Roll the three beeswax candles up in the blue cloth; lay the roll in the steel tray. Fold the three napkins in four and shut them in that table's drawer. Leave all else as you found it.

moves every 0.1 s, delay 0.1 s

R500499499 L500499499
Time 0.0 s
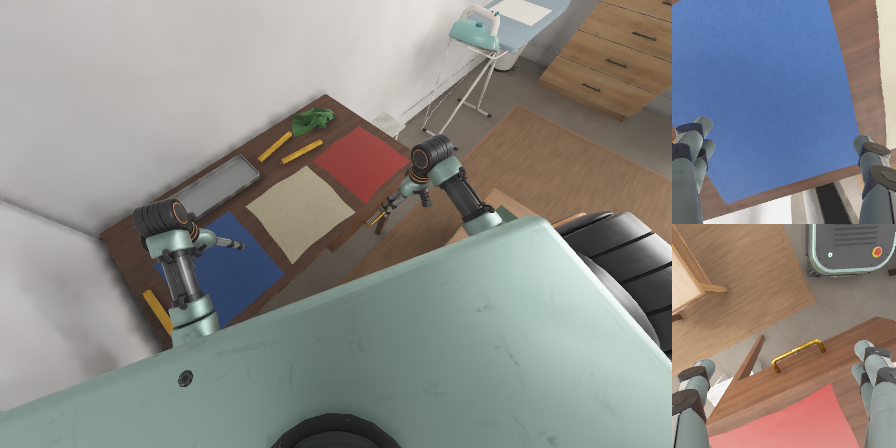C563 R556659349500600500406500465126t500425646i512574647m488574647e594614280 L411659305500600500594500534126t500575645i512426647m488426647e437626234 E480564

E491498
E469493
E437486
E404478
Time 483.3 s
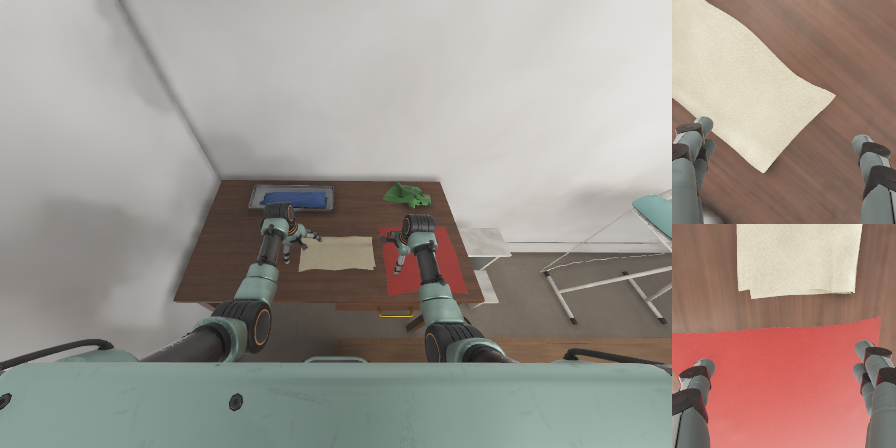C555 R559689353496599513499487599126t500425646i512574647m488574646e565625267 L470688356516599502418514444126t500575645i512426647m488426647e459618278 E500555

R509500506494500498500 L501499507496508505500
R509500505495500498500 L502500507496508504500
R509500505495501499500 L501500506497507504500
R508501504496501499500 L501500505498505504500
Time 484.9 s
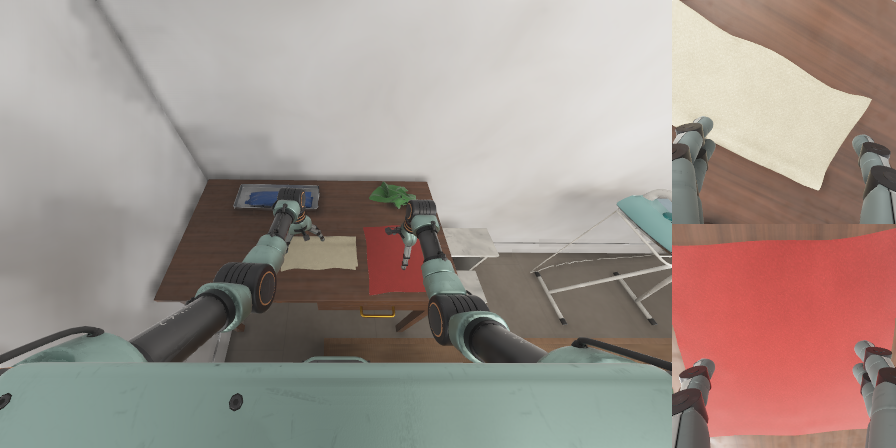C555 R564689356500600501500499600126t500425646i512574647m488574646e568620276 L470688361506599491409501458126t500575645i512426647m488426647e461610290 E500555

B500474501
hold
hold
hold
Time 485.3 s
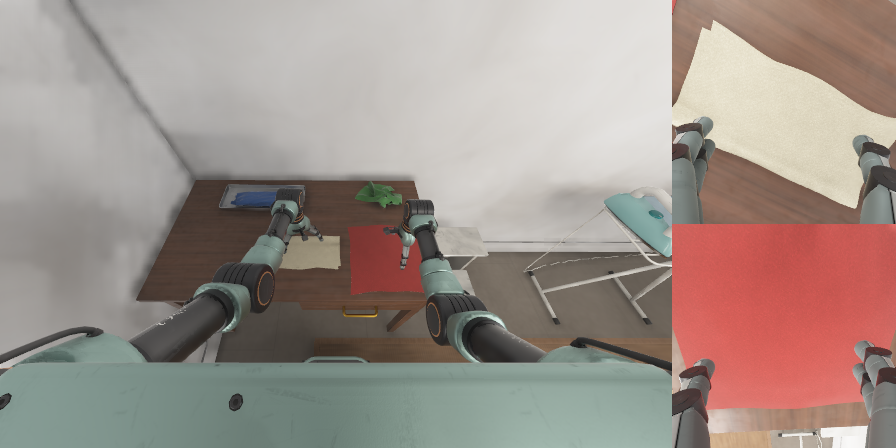C555 R562689356500600501500499600126t500425646i512574647m488574646e564620276 L468688361506599491409501458126t500575645i512426647m488426647e457610290 E500555

hold
hold
hold
hold
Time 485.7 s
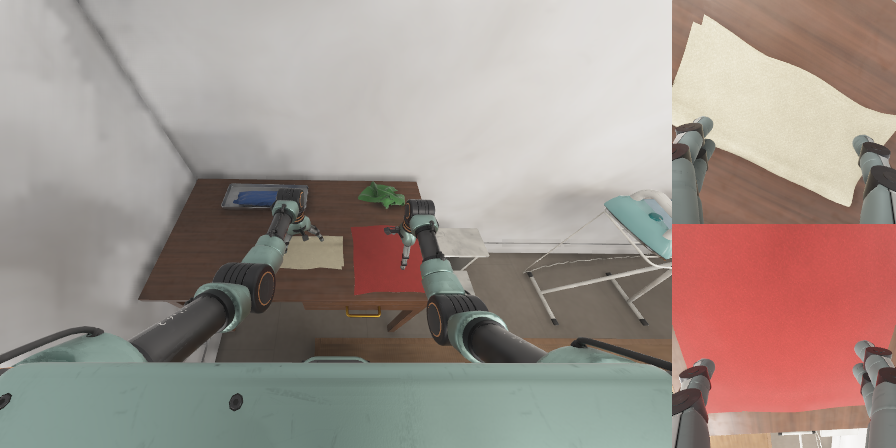C555 R564688356500600501500499600126t500425646i512574647m488574646e567620276 L470688361506599491409501458126t500575645i512426647m488426647e460610290 E500555

hold
hold
hold
R502505499 L501504499501501501500
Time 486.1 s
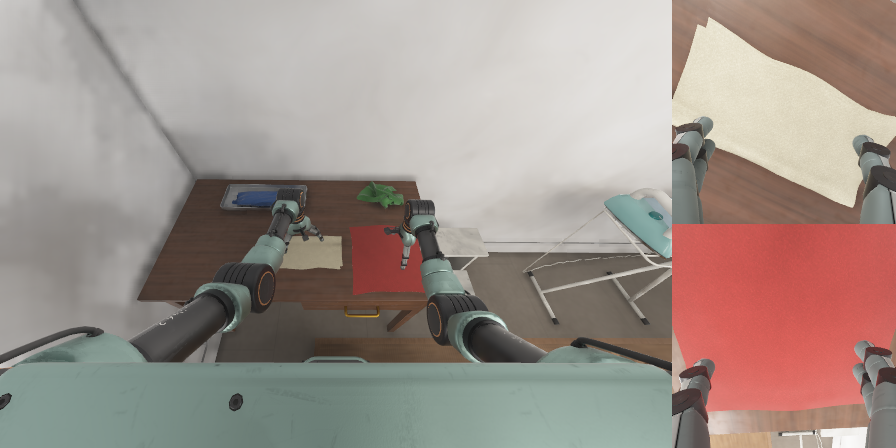C555 R564688356500600501500499600126t500425646i512574647m488574646e567620276 L470688361506599491409502458126t500575645i512426647m488426647e460610289 E500555

R503510499 L502508498502502501500
R503513499 L501512497503502501500
R502514499 L499514498503502502500
R501515500 L498515498503503502500
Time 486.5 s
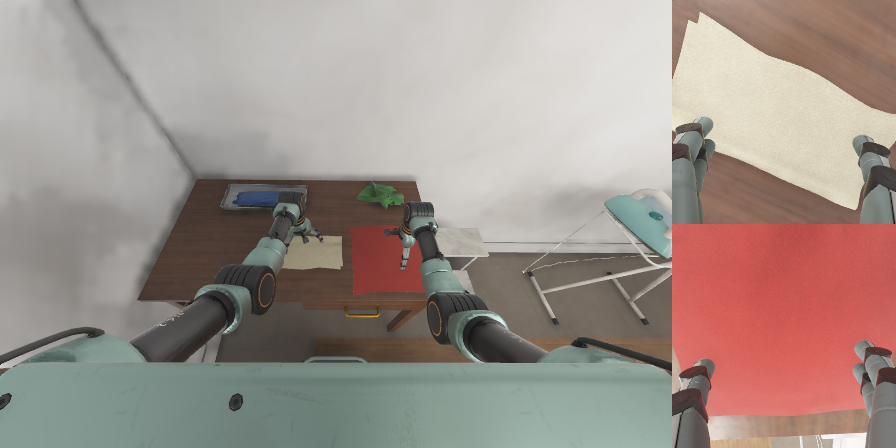C555 R564692356500600501500499600126t500425646i512574647m488574646e567620277 L470692360504600494408502460126t500575645i512426647m488426647e460611288 E500555

R501515500 L499515499503503501500
R501515500 L499515498503503501500
R501514499 L499513498503502502500
R501512499 L499512497503502502500
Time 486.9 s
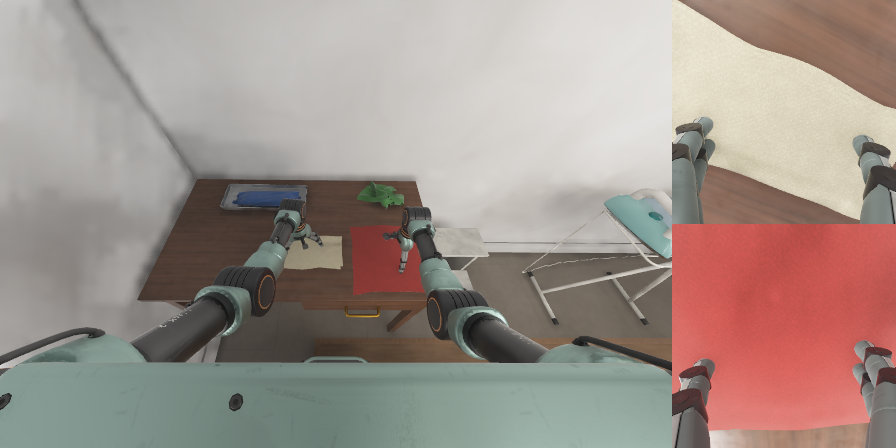C555 R564699356500600501500499600126t500425646i512574647m488574646e567618279 L469699360502600498407501464126t500575645i512426647m488426647e460611288 E500555

R501510499 L500509498
R501506500500501500500 L501505499501501500500
hold
hold
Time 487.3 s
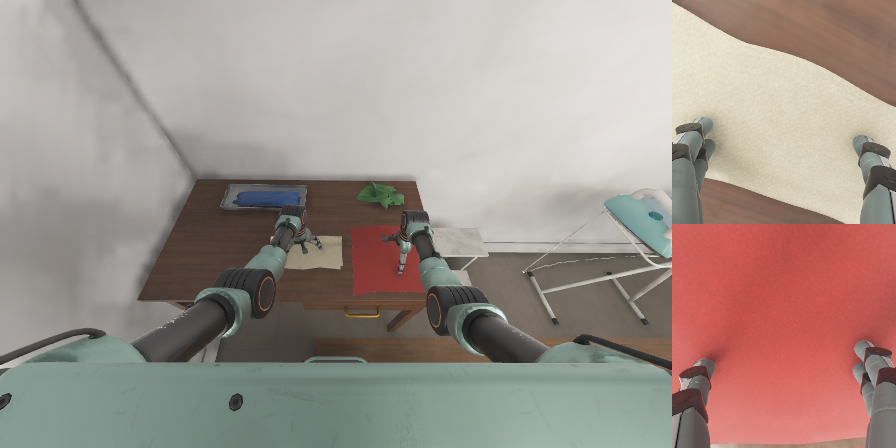C555 R564702357500600501501499600126t500425646i512574647m488574646e567617281 L468701360501600500406501466126t500575645i512426647m488426647e460611287 E500555

hold
hold
R501502498 L501502498
R501504499 L501503499
R501504499 L501503499
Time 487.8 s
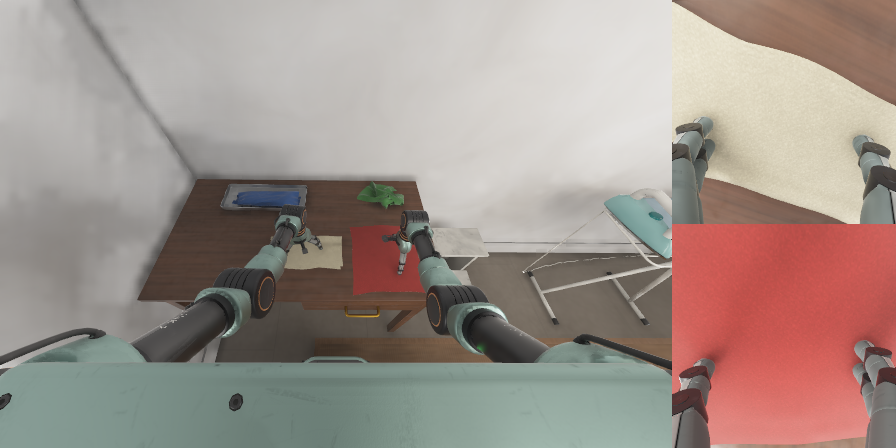C555 R564702356500600501501499600126t500425646i512574647m488574646e567617281 L468702360501600500406501466126t500575645i512426647m488426647e460611288 E500555

R501504500 L501503499
R501505499t500501500 L501503499
L501504499
hold
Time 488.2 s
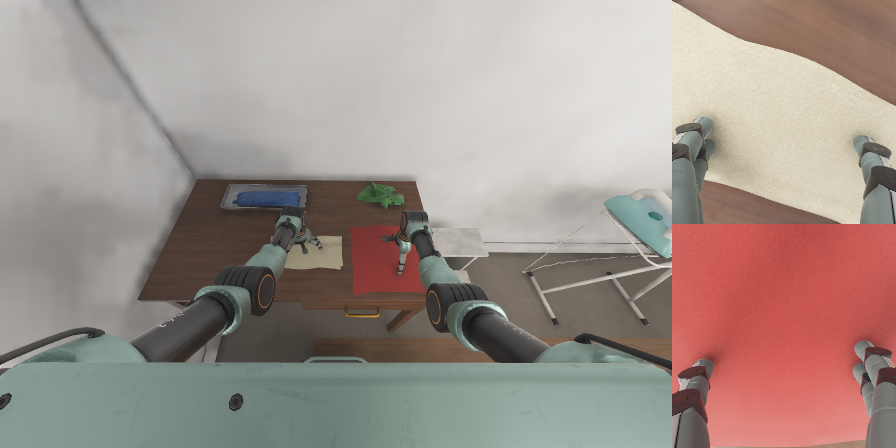C554 R564703357500600500501500600126t500424645i512574647m488574646e567617282 L468702361501600500406501466126t500575645i512426647m488426647e460610289 E500555

L500503498500500500500
R500503499t500502500 L498503498500498500500
R498504499 L495503498500496500500
R497504499 L493503497500495500500
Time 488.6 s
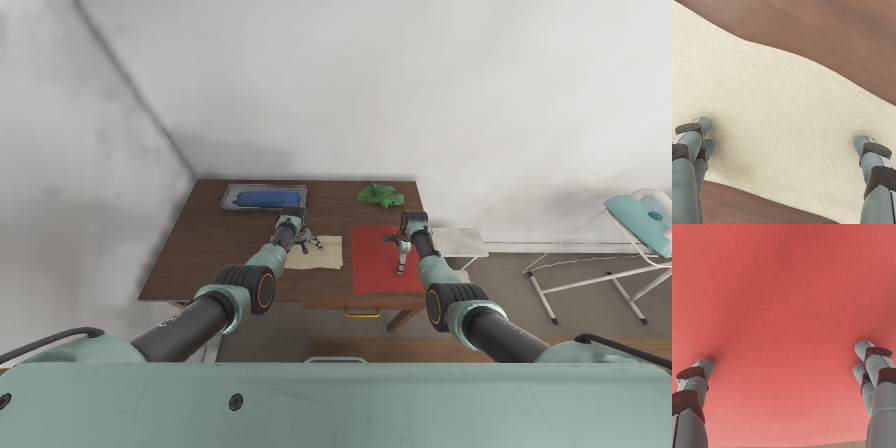C554 R564703357500600500501500600126t500424645i512574646m488574646e566617282 L468702361500600500407500464126t500575645i512426646m488426646e460611289 E500555

R496503499t500502501 L492504497500494500500
R496504499m500499501 L492504497500494500500t500499501
R496504499t500502502 L492504497500494499500m500501500
R495504499t500503502 L491503496500493499500
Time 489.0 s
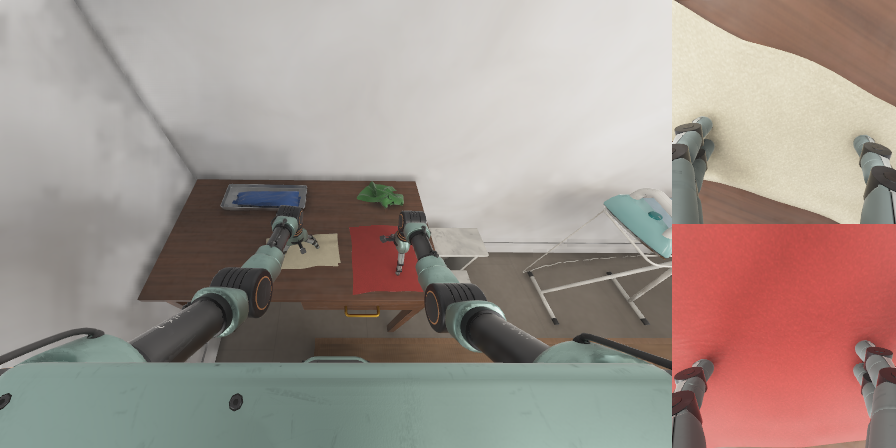C554 R562703357500600501501499600126t500424645i512574646m488575646e565617282 L464702361500600501411501455126t500575645i512426646m488426646e458612288 E500555

R495504498m500498501 L490504496500492500500
R495504498 L490504496500492500500
R495504498 L490504497500492499500
R494504499 L490504497500492499500
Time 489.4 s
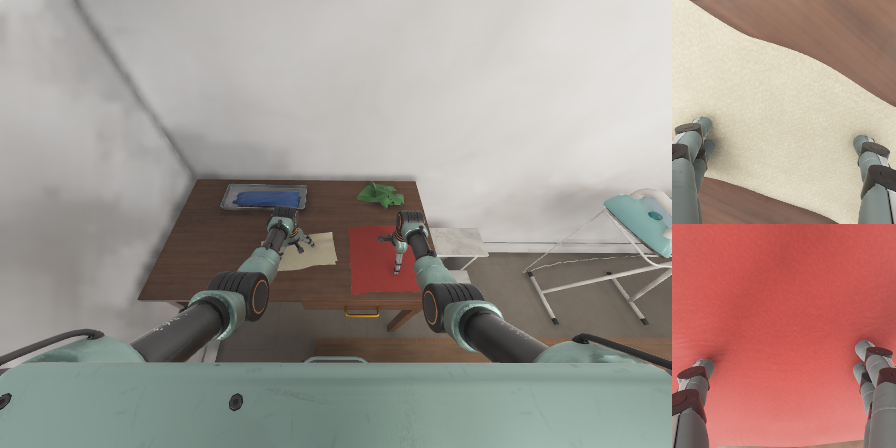C554 R560703357501600500501500600126t500424645i512574646m488575647e564617282 L460702360500600501416500446126t500575646i512426646m488426646e456613286 E500555

R494504499t500503501m500498500 L490504496500492499500
R494504499 L489504496500492499500
R494504498i500500501 L488504496500492499500
R494504498 L489504496500491499500
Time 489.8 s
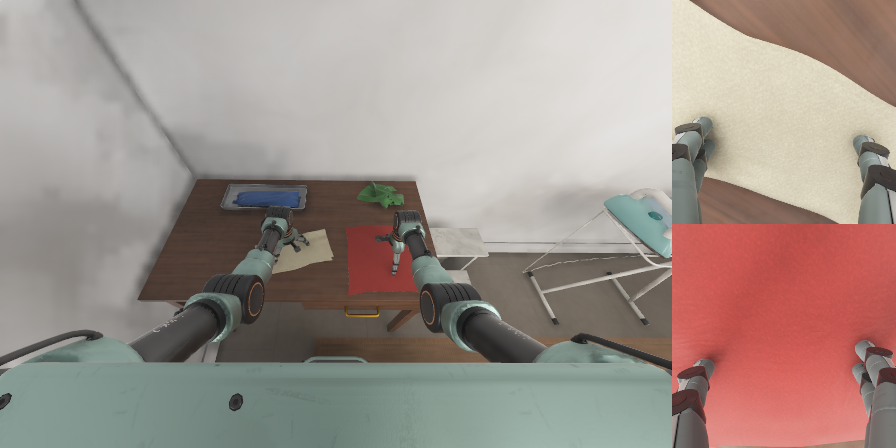C554 R558703357500600500500500600126t500425645i512574646m488574647e563617282 L455702360500600501423500436126t500575646i512426646m488426646e453614285 E500555

R494504498 L489504496500491499500
R494504498t500503501 L488504496500491499500
R494504498i500499500 L488504496501491500500
R496504499 L493504496t500499500
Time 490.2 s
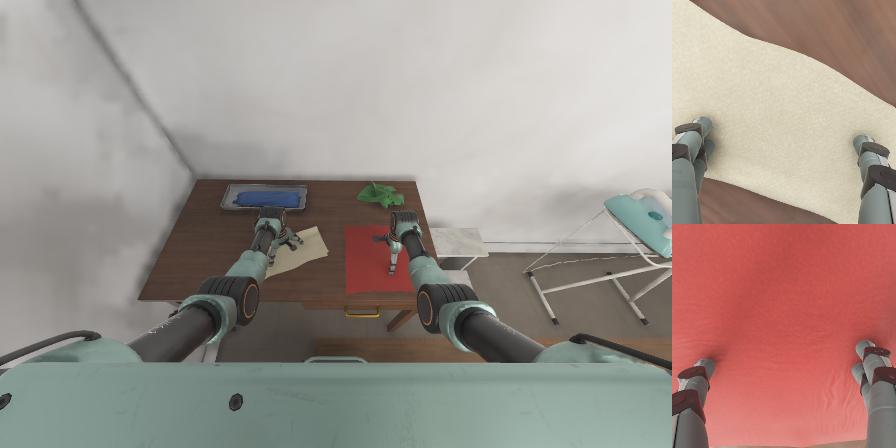C554 R555703357500600500501500600126t500425646i512575647m488573647e561617282 L450702359500600500433500426126t500575646i512426646m488426646e450615284 E500555

R498504499
Rt500502501i500499500 L500504497500500499500
Rm500500501
Ri500499500 Li500501501
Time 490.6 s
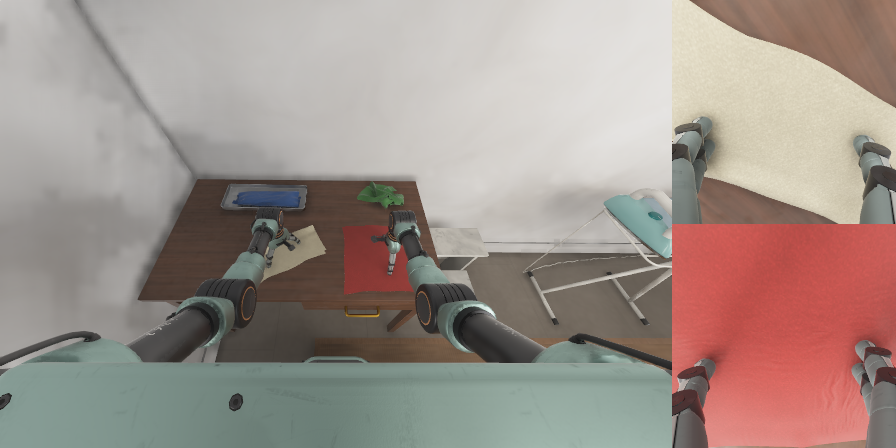C554 R554703357500600500501500600126t500425645i512574647m488573647e561617282 L449702359500600501435500424126t500575645i512426646m488426646e450616284 E500555

hold
Rt500502501i500499500
R499504498 L497503497500497500500m500500501
R496504498 L492504497500493500500
R494504498m500499500 L488504496500491499500
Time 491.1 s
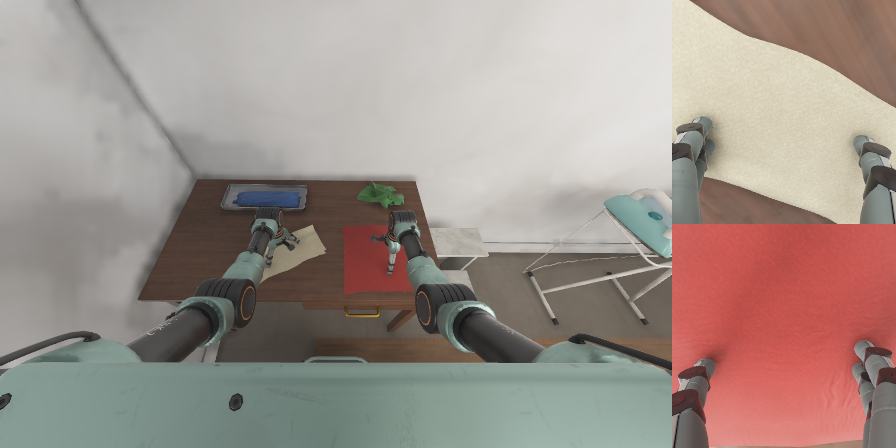C554 R554702357500600500501500600126t500425646i512573647m488574647e560617282 L447702359500600501438500421126t500575645i512425647m488425647e449616284 E500555

R493504498t500502501i500501500 L487503495500490499500m500501500
R493504498 L487504495500490500500
R493504498t500502501m500499500 L487504496501491500500
R493504498501500501500 L487503496501491500500m500501500
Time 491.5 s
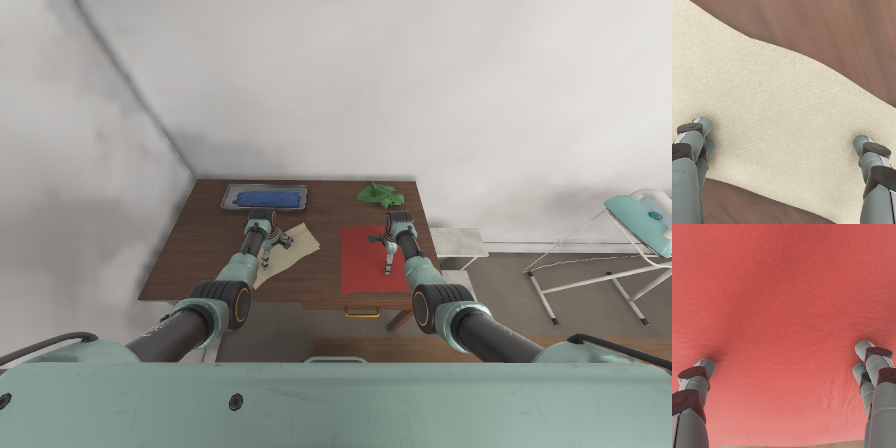C554 R551703356501600500500500600126t500425646i512575646m488574647e559617282 L442702358500600501449501414126t500575645i512426647m488426647e446617283 E500555

R493504498 L487503496500490500500
R494504499 L487503496500490500500
R494503499 L487503496501490500500
R493504498 L488504496501490500500
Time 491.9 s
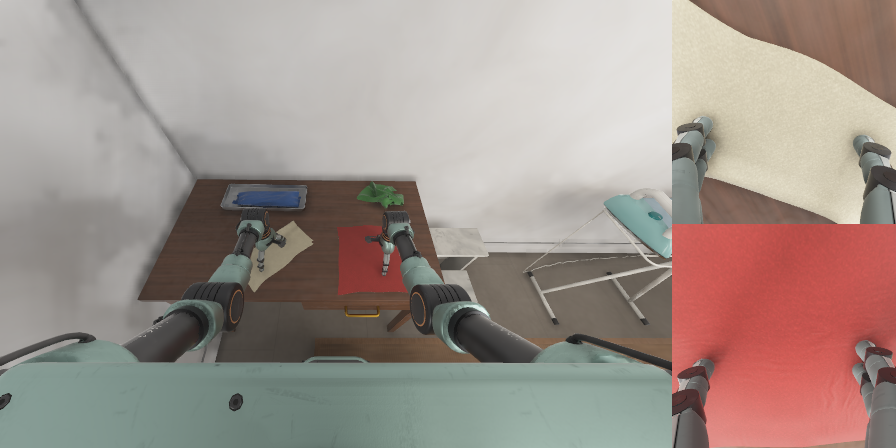C554 R548702356500600500500500600126t500424645i512574646m488574647e558617282 L436702358500600501462501407126t500575645i512426647m488426647e442617282 E500555

R493504498 L488503496500491500500t500499501i500502500
R494503498 L488503496500491500500t500499501
R494504498t500503501i500499500 L487503496501491500500i500501500
R494504498 L487503496501491500500m500499500
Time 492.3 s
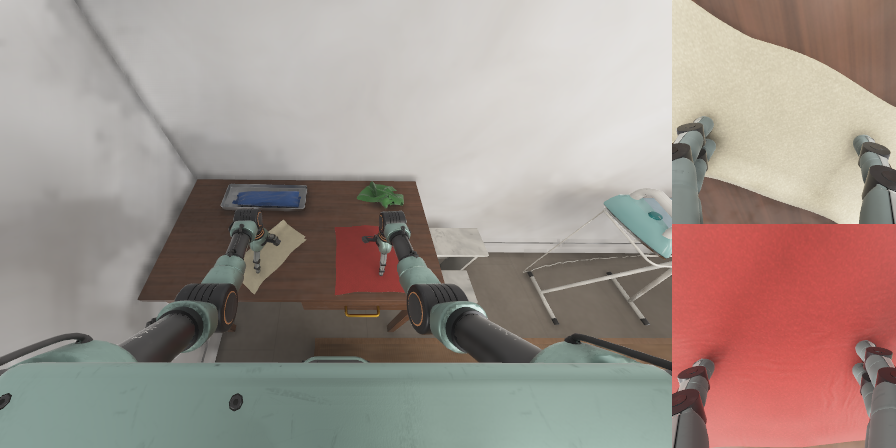C554 R546702356500600500500500600126t500424645i512575646m488574647e556617282 L431702357500600501476501403126t500576645i512427647m488426647e439617281 E500555

R493503498 L488503496500491500500
R493504498 L489503496500491500500
R494504499 L489503496501491500500t500498501
R494503499 L488503496501491500500m500501500
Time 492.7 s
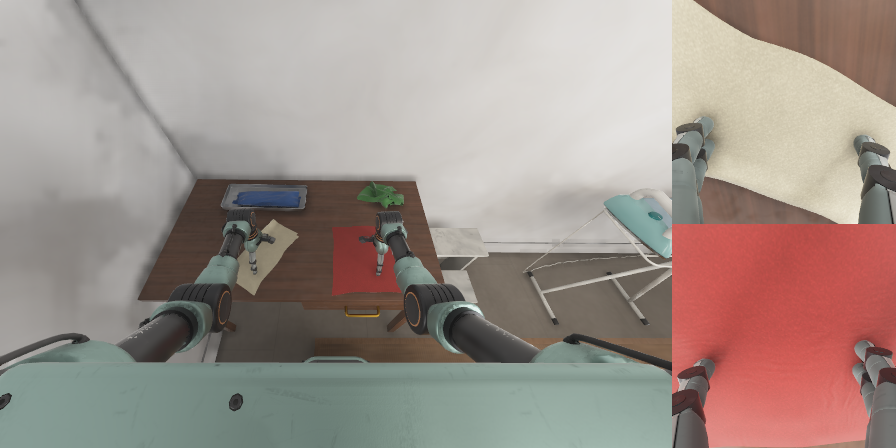C554 R543703356500600500500500600126t500425645i512574646m488574647e555616282 L425702357500600500490500400126t500576646i512427647m488425647e436617281 E500555

R494504498 L489503496501492500500
R495504498 L489503496501492500500i500499500
R495503498 L489503496500492500500
R494503498 L489503496500492500500t500497501
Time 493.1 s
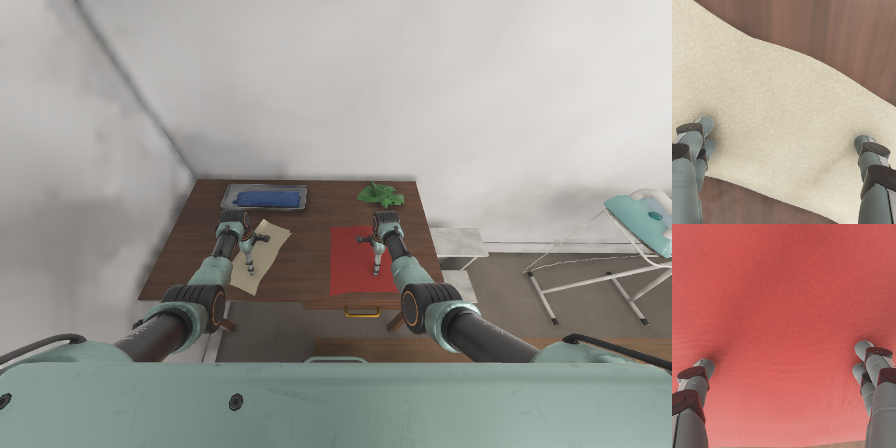C554 R540703356500600500500500600126t500425645i512574646m488574647e553616282 L420702356500600500503501400126t500576645i512426647m488426646e433616282 E500555

R495504498m500500499 L490503496501492500500
R495504499m500500499 L490503496501493501500i500501500
R495503498m500501500 L491503496501493501500t500497501
R495503498m500500501 L492503496501493500500
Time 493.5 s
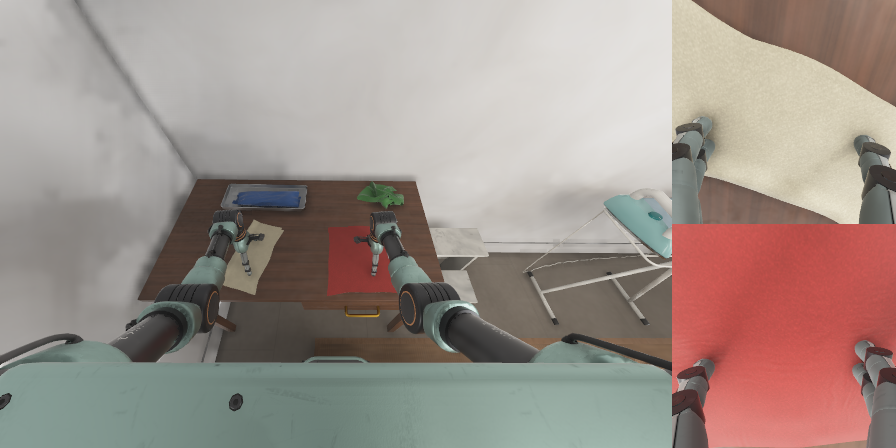C554 R538703356500600500500500600126t500425645i512574646m488574646e552616282 L416702356500600501515501401126t500576645i512426646m488426646e431616281 E500555

R495503499 L492502496500494500500
R496503499 L492502496500494501500t500496501
R497504498 L492503496501494501500
R497503498 L493503496501495500500t500497501
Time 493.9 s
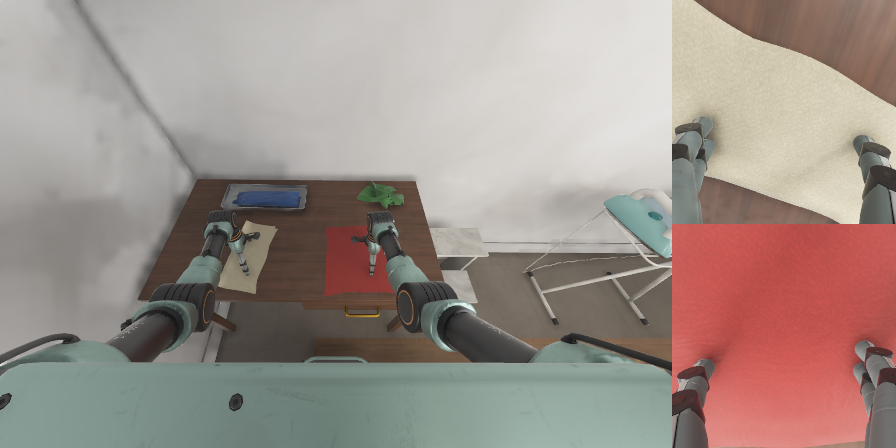C554 R536703356500600501500499600126t500425645i512574646m488575647e551615282 L411702355500600501526501403126t500575645i512426646m488426646e429615281 E500555

R496503498 L494502496500495500500
R497504498 L494502497500495501500i500500501
R497504498t500503502 L494502497501496501500
R498503498 L496502497501497500500i500501501
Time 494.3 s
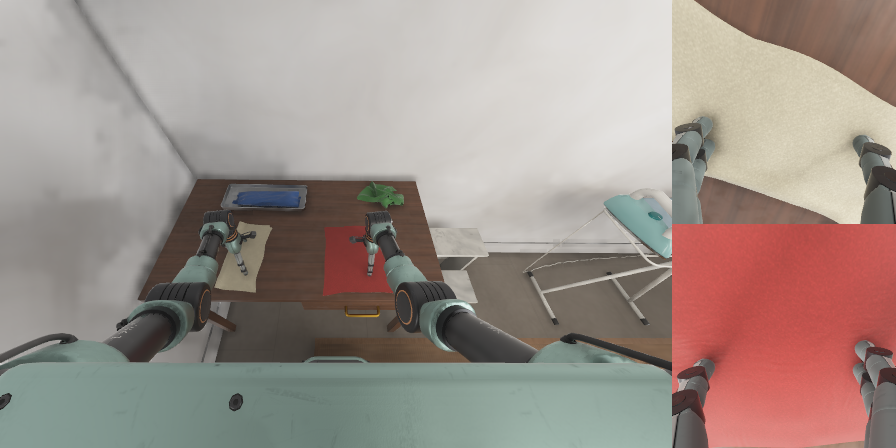C554 R535703356500600500500500600126t500425645i512574646m488574647e550615282 L409702355499600500532501405126t500575645i512425646m488426646e427615281 E500555

hold
Rt500503501
Lt500497502
hold
R500503498501500501500 L501501497
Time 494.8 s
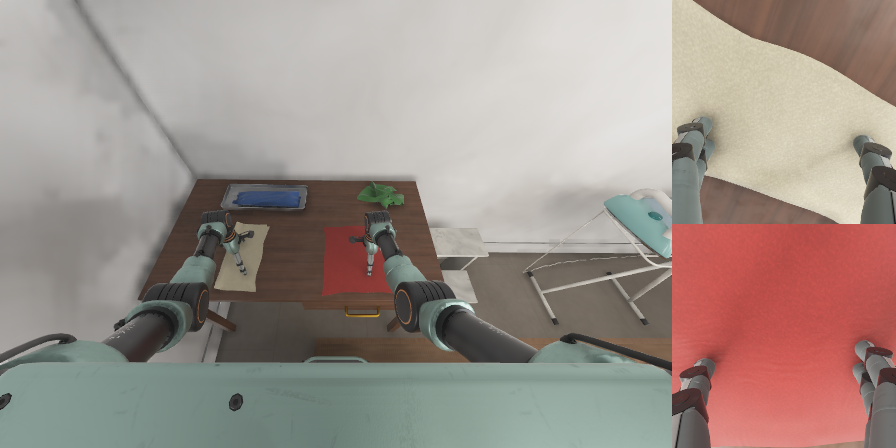C554 R534702356500600500500500600126t500425646i512574646m488574647e550615282 L408702355500600501534501406126t500575646i512426647m488426646e427615282 E500555

R500499498501500502500 L501498497
R501494498501500503500 L501494497i500502500
R501491499501500504500 L502491497i500500499
R502490498501500504500t500505499i500494500m500494500 L503489497502501500500t500496499i500505499m500506500
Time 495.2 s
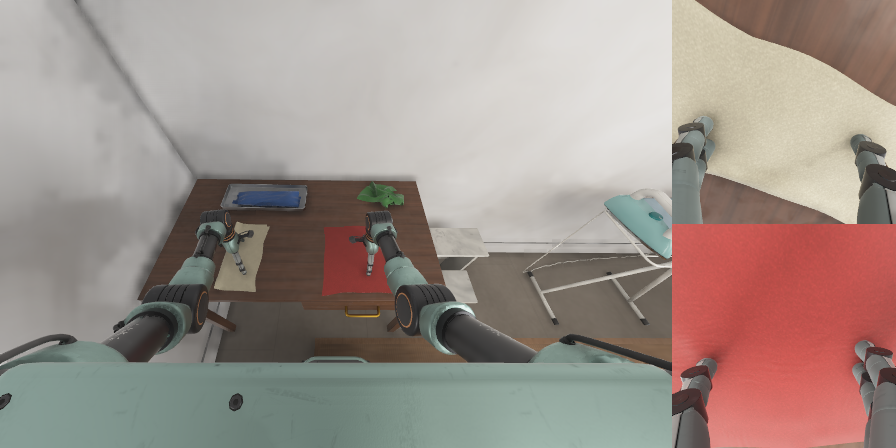C555 R534700355496600501500499600126t500427647i512574646m488574647e551617279 L408700354500600501534501406126t500572647i512427647m488426646e427616279 E500555

R503491496504500504500t500510499i500487500m500488500 L505489496505503499500t500491498i500511499m500513500
R503492494507499505500i500488500 L507491493507505498500t500492499i500512500m500512500
R502492491507499506500t500508499i500489500m500490499 L511491490508505498500t500492499i500512500m500511500
R502492488506500505500t500506500i500488500m500490500 L515491488508505497500t500493500i500512500m500512500
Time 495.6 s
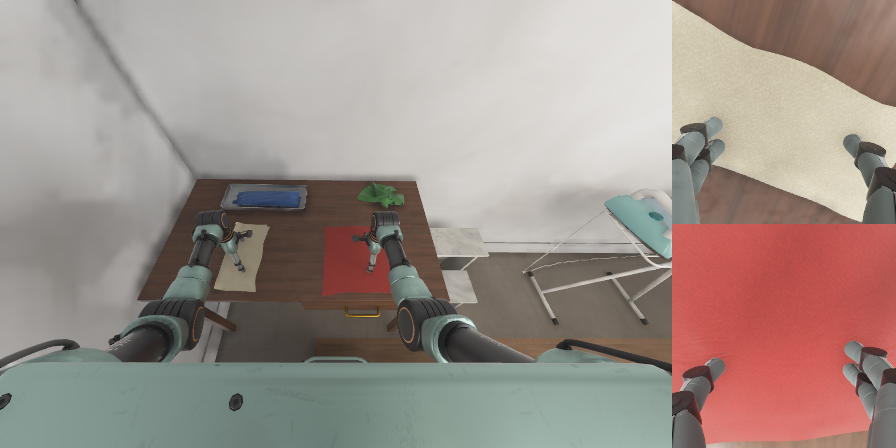C555 R534696353488599509499491600106t500438646i512560647m488561647e552622270 L411696352502599510529509405106t500563646i512440647m488440647e425621269 E500555

R503493486506500504500t500506500i500488500m500489500 L519492486507505497500t500494500i500512500m500512500
R503493485506499504500t500506500i500488500m500489500 L522493484506504498500t500494500i500512500m500511500
R503493484506499505500t500507500i500488500m500489500 L525493483506504498500t500493500i500512500m500512500
R503494483505500504500t500507500i500488500m500489500 L526494482506504498500t500492499i500512500m500512500
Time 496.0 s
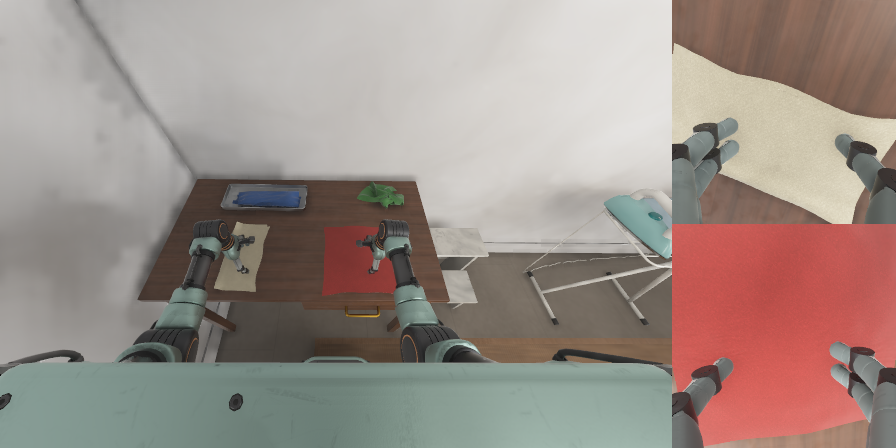C555 R535692348483597517499483599087t500445646i512547647m488550647e553627258 L418692347506598519524517404086t500556646i512453647m488452647e425625255 E500555

R502496482504500503500t500508500i500495500m500489500 L525495482505504498500t500492500i500511500m500512500
R502497482504499504500t500509500i500495500m500495500 L525496482505504498500t500491500i500505500m500505500
R502499484505499504500t500509500m500496500 L524498484505503498500t500491500i500504500m500505500
R503500485505500503500t500509500 L523500484505503498500t500491500
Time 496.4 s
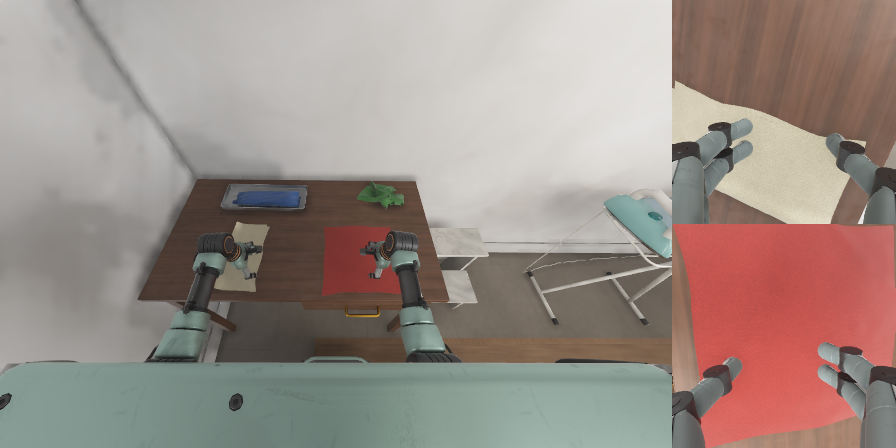C554 R535690341477595523500476597068t500454646i512539647m488539647e554629247 L428690340511596527519524405065t500546646i512463647m488463647e428628244 E500555

R503502486506500502500t500499500i500497500m500496500 L521500486506504498500t500491500
R502503486507499502500t500500499i500499500m500499500 L521501485507505497500t500497500i500504500m500504500
R502503485507499501500t500503499i500498499m500498499 L520502485508505497500t500499500i500501500m500501500
R502502485508499501500t500512498i500493499m500494499 L521503485508505497500t500497499i500502499m500502499
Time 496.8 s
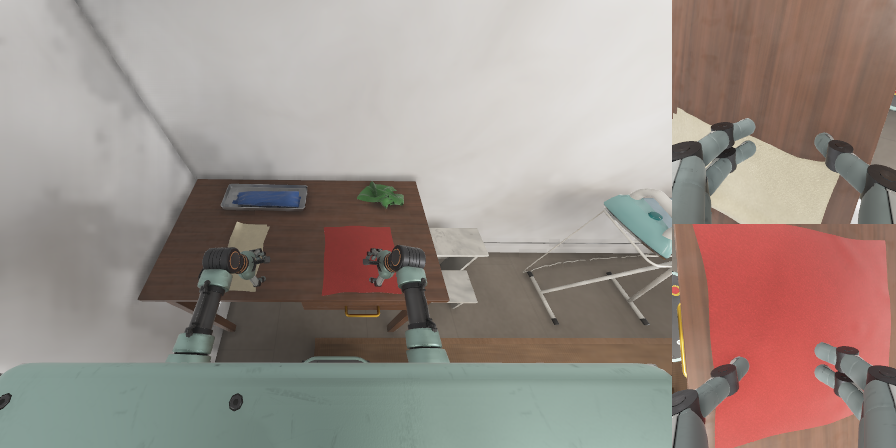C554 R535690335474591532500467594062t500458646i512536647m488537647e554629236 L437689334516592535514533407054t500538646i512466647m488467647e431628233 E500555

R502502485508499501500t500503500i500501500m500501500 L522503485507505497500t500497500i500499500m500499500
R503503485507500501500m500502500 L522502484507505498500
R503504485507500502500t500497501 L522502485508505498500
R502504485507499502500 L523503485508505497500
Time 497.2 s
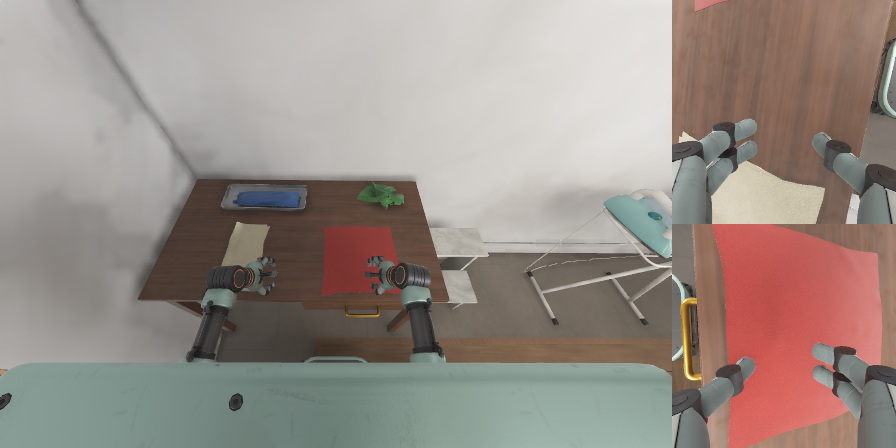C554 R536690329473587542500457590056t500463645i512536647m488536646e555628225 L446690328522587544509543410051t500535646i512466647m488467647e436628222 E500555

R502504485507499501500 L522503484507505497500
R502504485507499501500 L521503485507505498500
R502504485507499501500 L522503485507504498500
R502504485507500501500 L521503485506504498500
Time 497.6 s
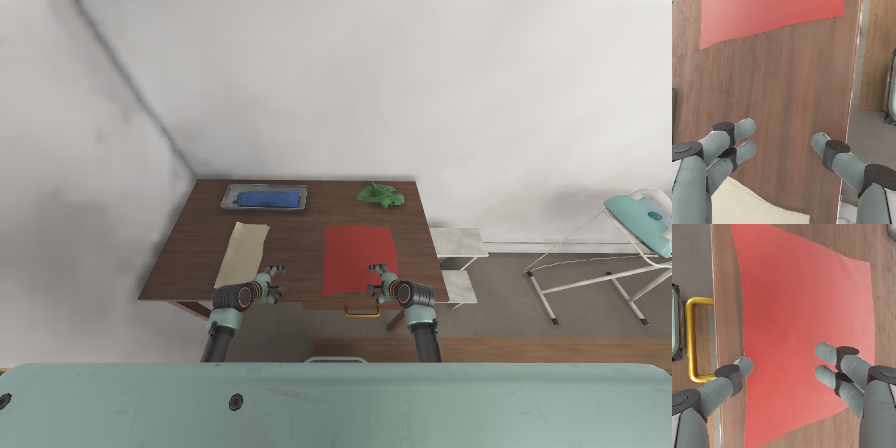C554 R536691323470581550499447585058t500462646i512537647m488537646e556626215 L455691322529581551504553415052t500535646i512466647m488466647e443626213 E500555

R502504486506500502500 L520503486506504498500
R502504486506499501500 L520503487506504497500
R502504488505499501500 L518503487506504498500
R502504488505500501500 L518503488505503498500
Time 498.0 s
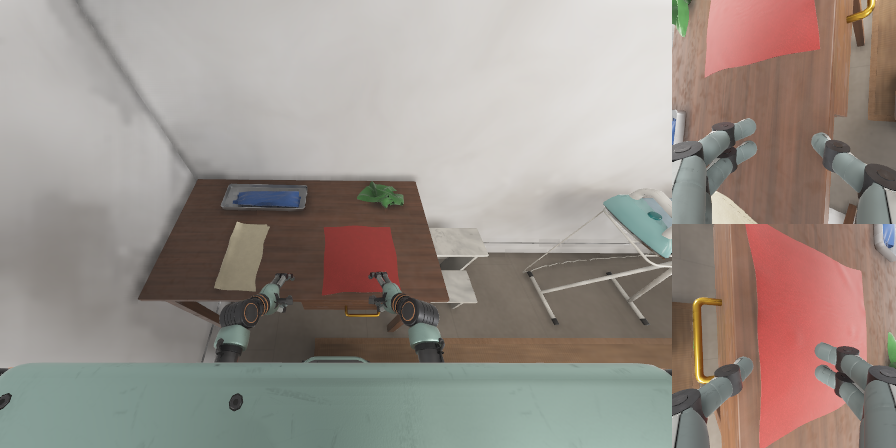C554 R536692318469576557499440580058t500462646i512537647m488537646e557624208 L463692317534575557502560420052t500535646i512466647m488466647e448624207 E500555

R502504489505500501500 L517503489505503498500
R502503490505499501500 L515502490504503498500
R501503491504499501500 L513503490504503499500
R501503493503500501500 L511502493504503499500
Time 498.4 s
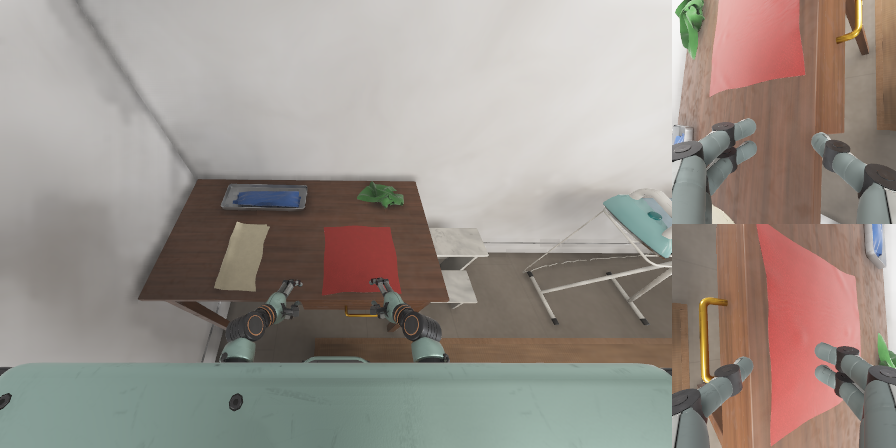C554 R536692313467571562500434575058t500462646i512537647m488537646e558622203 L469692312539570560500565424052t500535646i512466647m488466647e452621203 E500555

L507501497
R501502498 L503501499
hold
hold
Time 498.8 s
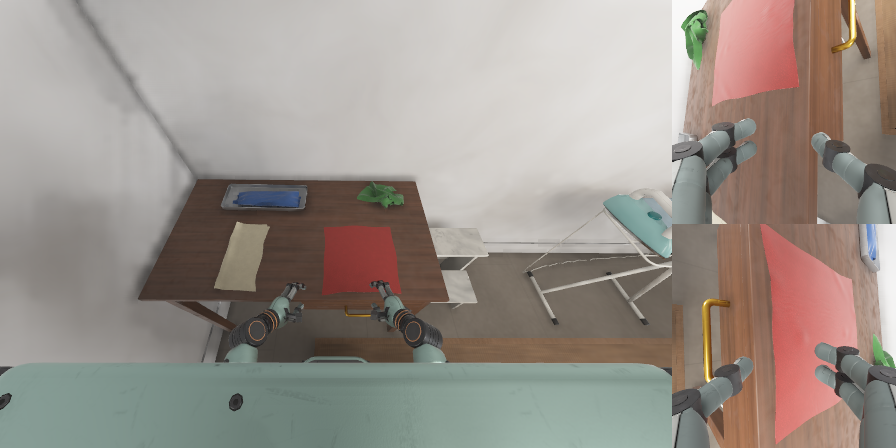C554 R536693312467570564500433574058t500462646i512537647m488537646e558621202 L471692311541568561499567426052t500535646i512466647m488466647e453621202 E500555

R502502500
hold
L502501500
hold
hold
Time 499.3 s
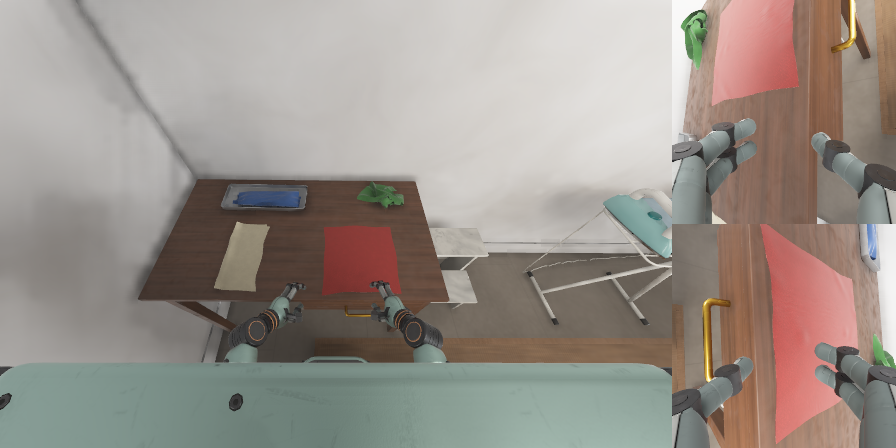C554 R536693312467570564500433574058t500462646i512537647m488537646e559621202 L471693311541568561499567426052t500535646i512466647m488466647e452621202 E500555

L502501500
B500494500
B501480500
L504500500 B501465499
B501451499
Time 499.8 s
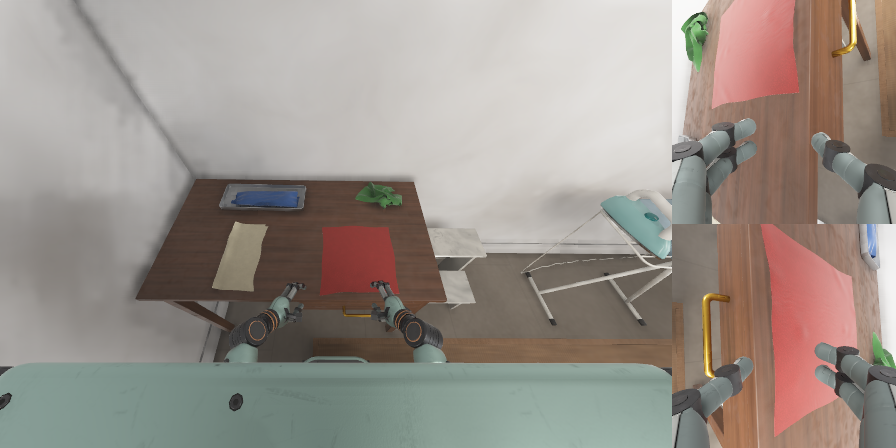C554 R535693312467570564500433574058t500462646i512537647m488537646e554622203 L470693311541568561499567426052t500535646i512466647m488466647e448622203 E500555

B501448500
B502461500
B501481500
R485498500500500498500
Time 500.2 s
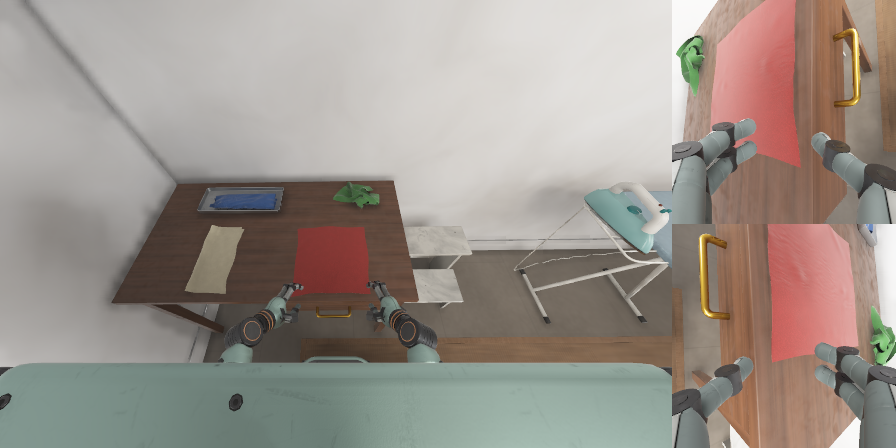C554 R527694312466569564501433574058t500462646i512537647m488537646e543621202 L462693311540568561498567426052t500535646i512466647m488466647e437622202 E500555

hold
hold
hold
R509503500
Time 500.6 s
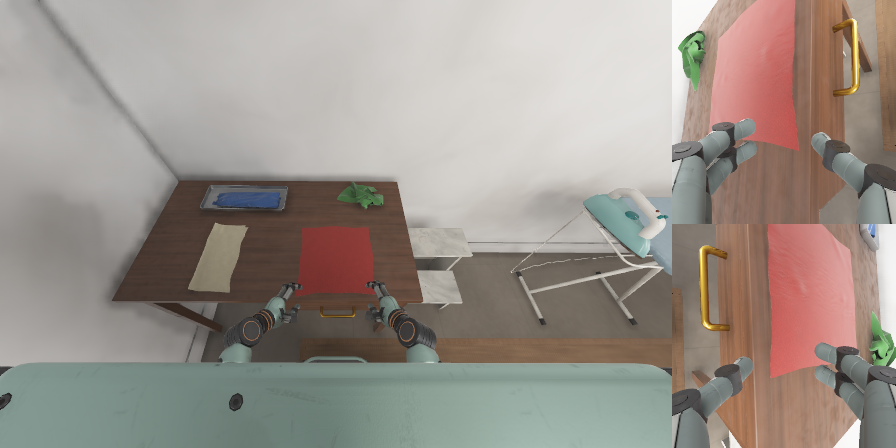C554 R532693312468570564500433574058t500462646i512537647m488537646e551621203 L467693311541568561499567426052t500535646i512466647m488466647e445622203 E500555

hold
hold
hold
hold
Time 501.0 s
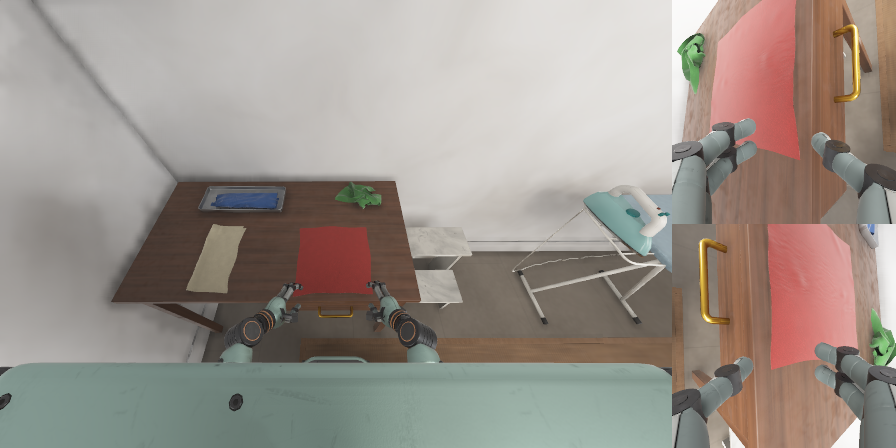C554 R531693312467570564500433574058t500462646i512537647m488537646e549621202 L466693311541568561499567426052t500535646i512466647m488466647e443622203 E500555

Rt500499500i500501500m500501500 Lt500501500m500499500
R501505500 L501505500501499501500t500503500i500498500m500497500
R501510500501500500500 L502509501
R500512501i500501500 L501512501501498502500i500498500
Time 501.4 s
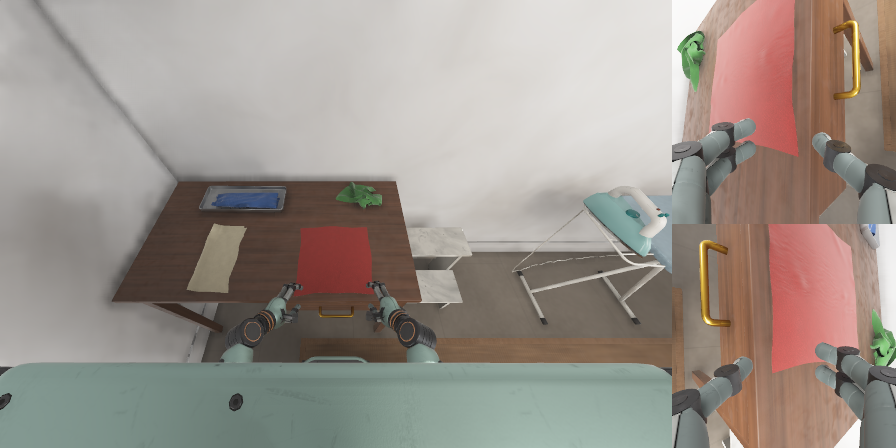C554 R530695312467569564500432574059t500461646i512537647m488538646e548622203 L466695311540568562499568427055t500537646i512465647m488465647e443622203 E500555

R499513501501501499500 L499514501501497502500
R498514501 L499515502502497502500
R498515501501500500500 L500515502502498502500
R499515501502500500500 L501515502501498503500
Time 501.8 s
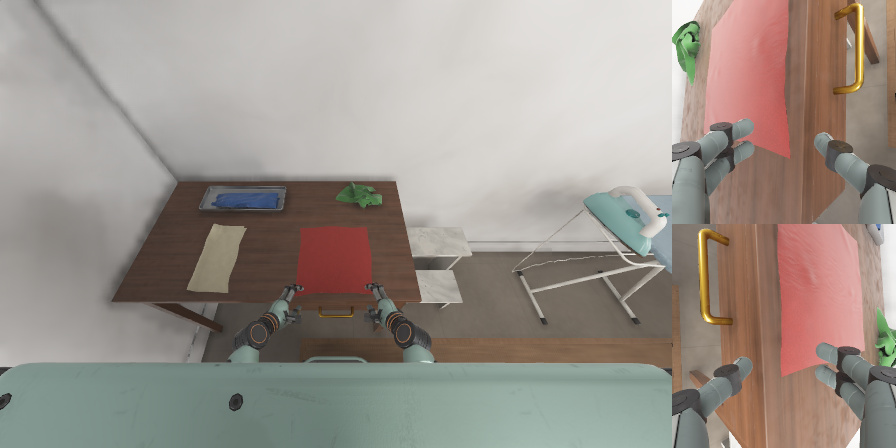C554 R530701313468569565500431573059t500461646i512538646m488538646e549623206 L466701312535567565499570428056t500538646i512464647m488464647e445623205 E500555

R499515501 L500515501501497503500
R499514501501500499500 L500515501502497502500
R499513501501500499500 L500514501502498502500
R499512500 L500512501501498502500
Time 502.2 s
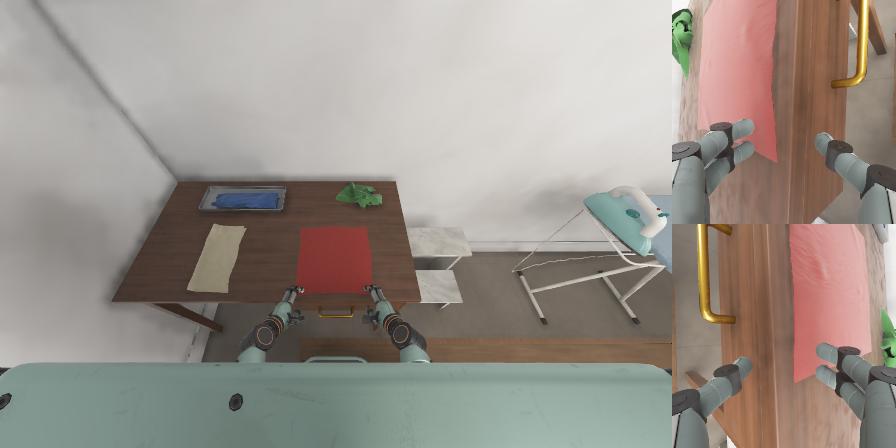C554 R529707313469568567500430571059t500461646i512538646m488538646e549624208 L465707313530567568500571430057t500538646i512464647m488464647e447624207 E500555

R499510500501501500500 L500510501501498501500
R500506500 L500506500
R500503499500500500500
hold
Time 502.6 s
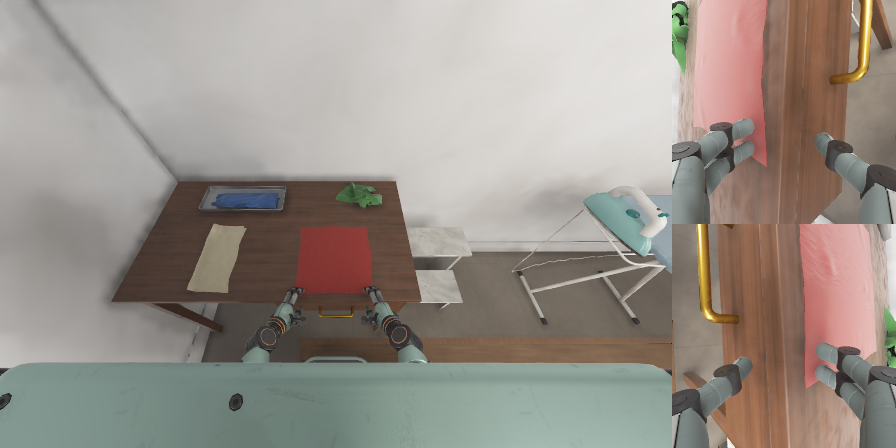C554 R529709313469567567500429571059t500461646i512538646m488538646e549625209 L465709313528567569500572431057t500538646i512464647m488464647e448624208 E500555

hold
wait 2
R499502500 L499502500
R498502500
L499502500
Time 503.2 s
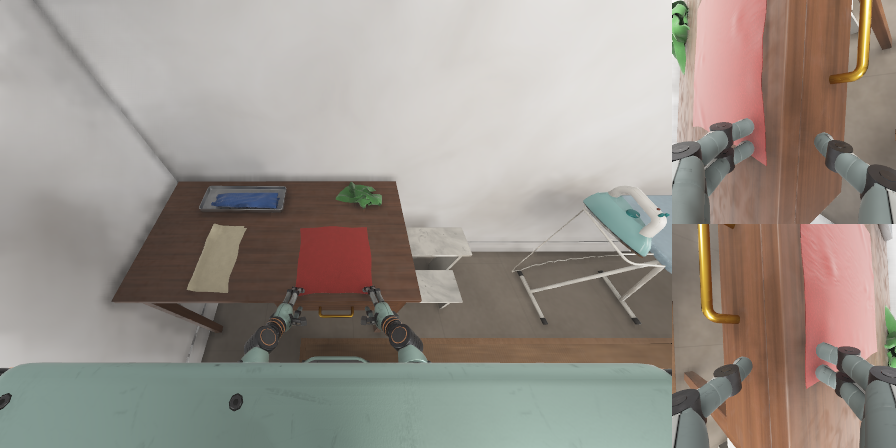C554 R529709313469567567500429571059t500461646i512538646m488538646e548625210 L465709313528567569500572430057t500538646i512464647m488464647e448625209 E500555

R500501500
hold
hold
R500502500
R500503500
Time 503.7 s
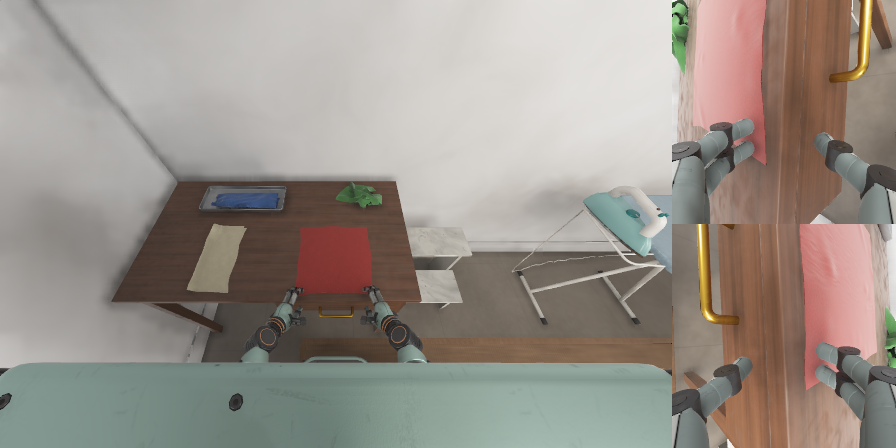C554 R529709313469567567500429571059t500461646i512538646m488538646e548625210 L465709313528567569500572430057t500538646i512464647m488464647e447625209 E500555

R500503499 L500502500
R500503499
R499503499 L500502499
R499503499 Lt500499500
